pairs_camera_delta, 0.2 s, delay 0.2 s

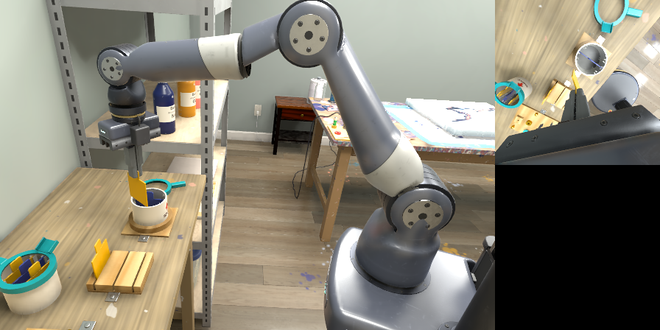R -244 13 685, -6 88 47, 64 -32 70, 1. Camera 536, 6 -88 -47

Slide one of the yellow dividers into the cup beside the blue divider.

position x=+5 y=-29 z=+61 rotation rx=+2.2 ry=-28.9 rz=-15.4 grip=-1
